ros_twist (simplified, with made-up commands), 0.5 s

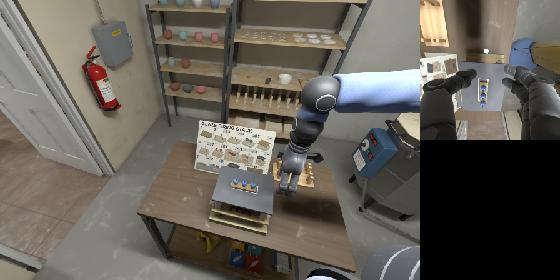R 460 -395 313, -2 1 -100, -87 49 2, 56, tips 0 -40 176, 15 38 178, -15 38 178. Base. Camera 134 -30 907, 71 -18 -68, -25 -97 0

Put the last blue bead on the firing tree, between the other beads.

twist: {linear: {x: -0.001, y: -0.003, z: 0.000}, angular: {x: -0.01, y: 0.00, z: 0.00}}
gripper: {position: 0.056}
thumb: {thumb_x: 0.000, thumb_y: 0.000, thumb_z: 0.000}
index: {index_x: 0.000, index_y: 0.000, index_z: 0.000}
middle: {middle_x: 0.000, middle_y: 0.000, middle_z: 0.000}
cmd_vel: {linear: {x: 0.000, y: 0.000}, angular: {z: 0.000}}
